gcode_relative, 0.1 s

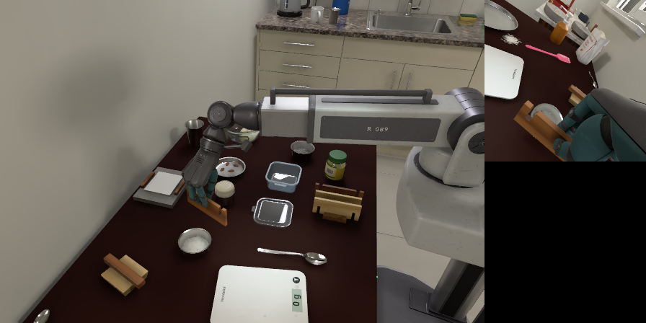R 613 245 136, -3 -3 -100, 23 97 -4, 4, tips 15 39 122, 23 59 122, 6 57 123, -8 29 64, -17 31 56. Base. Camera 239 851 768, 33 -74 -58, -92 -40 0

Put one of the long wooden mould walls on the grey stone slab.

G91 G1 X15.3 Y-6.8 Z-0.4 A0.0 B0.1 C-3.9 S0.0
